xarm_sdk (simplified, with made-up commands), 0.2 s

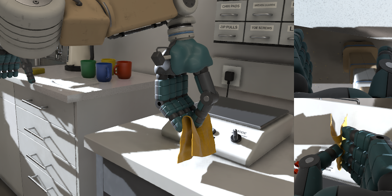R 513 -675 971, -1 -21 -98, 8 97 -21, 0, tips 0 -14 180, 43 7 184, 14 7 184, -14 7 184, -43 7 183. L 653 241 942, 0 0 -100, 0 -100 0, 156, tips 0 97 180, 43 -93 183, 14 -93 183, -14 -93 183, -43 -93 183. Camera -77 -928 1172, 81 53 -24, 55 -84 3
right.set_servo_cartesian([512.6, -674.9, 970.6, -167.6, 0.7, 175.2])
right.set_gripper_position(0)
right.move_thumb(0.0, -13.6, 180.3)
right.move_index(42.7, 6.9, 183.5)
right.move_middle(14.2, 6.9, 183.5)
right.move_ring(-14.2, 6.9, 183.5)
right.move_little(-42.7, 6.8, 183.5)
left.set_servo_cartesian([652.7, 240.9, 942.4, -179.9, 0.1, 0.0])
left.set_gripper_position(850)
left.move_thumb(0.0, 96.6, 180.2)
left.move_index(42.7, -93.4, 183.4)
left.move_middle(14.2, -93.4, 183.4)
left.move_ring(-14.2, -93.4, 183.4)
left.move_little(-42.7, -93.4, 183.4)

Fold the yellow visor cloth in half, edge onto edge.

right.set_servo_cartesian([512.9, -674.3, 970.2, -167.6, 0.7, 175.2])
right.move_thumb(0.0, 6.7, 170.8)
right.move_index(42.7, -1.6, 179.9)
right.move_middle(14.2, -1.6, 179.9)
right.move_ring(-14.2, -1.6, 179.9)
right.move_little(-42.7, -1.6, 179.9)
left.set_servo_cartesian([652.7, 241.0, 942.4, -179.9, 0.1, 0.0])
